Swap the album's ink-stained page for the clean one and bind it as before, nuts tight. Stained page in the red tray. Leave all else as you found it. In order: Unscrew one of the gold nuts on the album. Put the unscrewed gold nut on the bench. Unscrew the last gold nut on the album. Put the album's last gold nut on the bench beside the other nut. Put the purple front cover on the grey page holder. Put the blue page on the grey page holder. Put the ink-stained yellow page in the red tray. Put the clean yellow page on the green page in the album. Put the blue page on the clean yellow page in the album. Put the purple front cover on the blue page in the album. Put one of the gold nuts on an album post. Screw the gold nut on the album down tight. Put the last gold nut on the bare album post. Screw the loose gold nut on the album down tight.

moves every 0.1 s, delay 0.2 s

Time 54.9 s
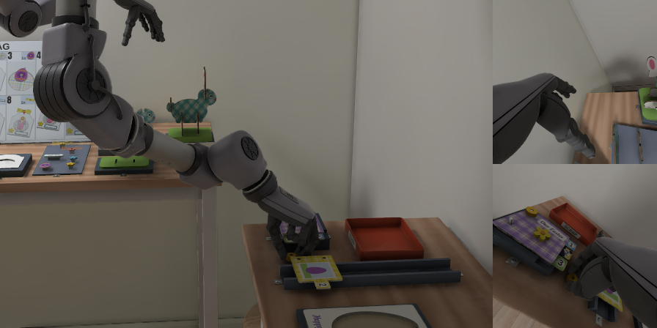C518 R520649574500600500599500511013t515532624i522560626m505560626r488543556l472540551e434563533 L426582782500600500427500431096t515512623i526395624m505394625r484394622l460398603e364554701

Ri500501500m500501500
Rt500499500i500501500m500501500
Rt500497500i500503500m500503500
Rt500493500i501508500m500508500r500499503l500499502
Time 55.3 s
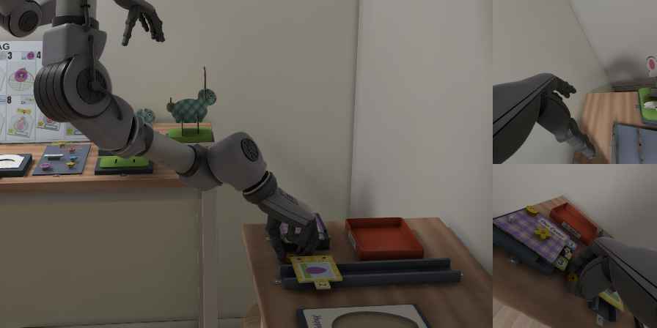C518 R520649574500600500599500511016t515530624i522561626m505562625r488543556l472540551e434563533 L426582782500600500427500431096t515512623i526395624m505394625r484394622l460398603e364554701

Rm500507500r500498506l500499504
Rt500497500m500504500r500497507l500499504
Ri500501500r500499505l500499505
Rr500500504l500499504
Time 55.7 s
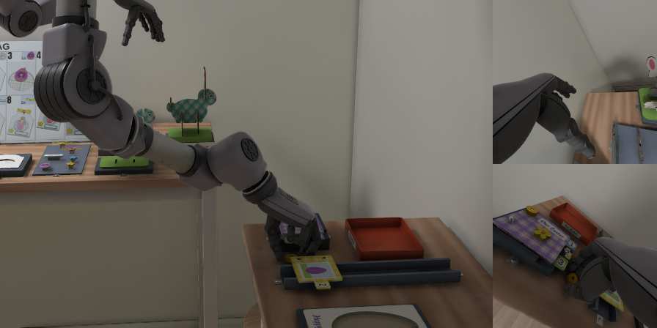C518 R520649574500600500599500511030t515524624i522569626m505569625r488541560l472539554e434563533 L426582782500600500427500431096t515512623i526395624m505394625r484394622l460398603e364554701

Rr500500503l500499504
Rl500499502
hold
R500499500
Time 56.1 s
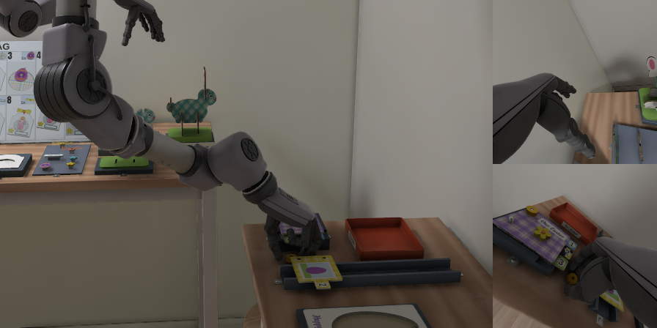C518 R520649574500600500599500511030t515524624i522569626m505569625r489540566l473538559e434563533 L426582782500600500427500431096t515512623i526395624m505394625r484394622l460398603e364554701

R500494500
R500487500
R500479500
R500473500
R501470500499501500500
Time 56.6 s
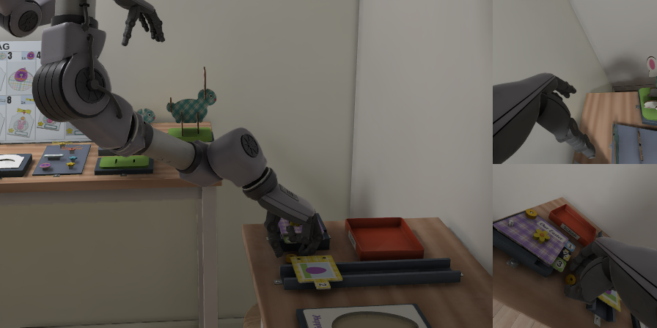C518 R520645574500600500599500510030t515524624i522569626m505569625r489540566l473538559e433562530 L426582782500600500427500431096t515512623i526395624m505394625r484394622l460398603e364554701

R501471504500504500500
R504481517500515500500
R508491529500528500500
R511498540500536500500
